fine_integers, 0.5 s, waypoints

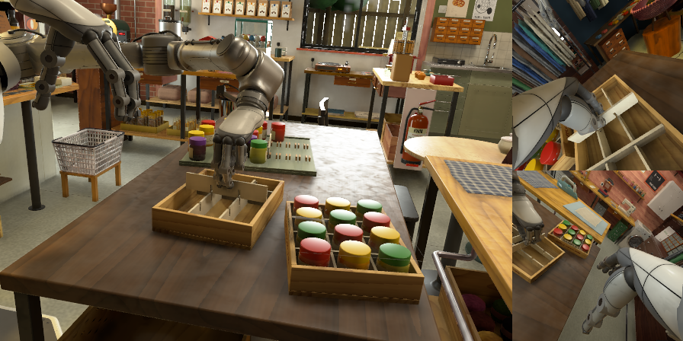R 616 -293 253, 0 0 -100, 100 0 0, 104, tips 9 -10 133, 25 112 135, 6 113 135, -11 113 131. L 737 -23 73, -1 -9 -100, 13 99 -9, 0, tips 17 -43 134, 25 -58 135, 6 -58 135, -12 -47 60. Base. Camera 938 -800 365, -17 93 -32, 98 20 6
61642,-29273,25302,-22187,-22202,7,10370,875,-1003,13305,2487,11228,13491,650,11269,13534,-1136,11310,13134,73732,-2257,7281,-2057,-31295,1480,0,1731,-4309,13417,2508,-5808,13522,576,-5763,13462,-1154,-4678,6024,0,0,0

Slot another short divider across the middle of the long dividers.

61578,-29223,25351,-22200,-22212,8,10370,877,-993,13308,2491,11221,13493,654,11266,13535,-1140,11305,13136,73619,-2267,6833,-2049,-31303,1500,0,1329,-6496,12513,2296,-4734,13137,544,-4863,12969,-1107,-4627,6013,19,33,-4
